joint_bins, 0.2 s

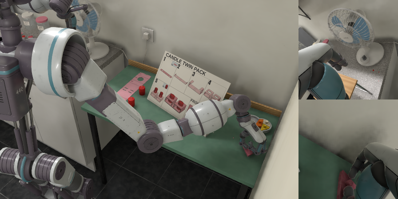R joints 21 29 58 76 -30 -93 53, 225 -940 812, -18 9 -98, -55 -84 2, 9, tips 24 37 133, 26 79 134, 9 55 93. L joints 109 29 -87 133 68 -115 125, 502 11 1187, 0 0 -100, -88 -48 0, 119, tips 21 14 152, 30 -130 154, 6 -130 154. Torso joints 540. Base. Camera -720 -657 1911, 73 16 -66, 21 -98 -1

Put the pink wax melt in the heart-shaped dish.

128 128 128 128 128 128 128 20 128 128 128 128 127 128 128 128 128 128 128 128 128 128 128 128 255 128 128 128 128 128 128 128 128 128 128 128 128 128
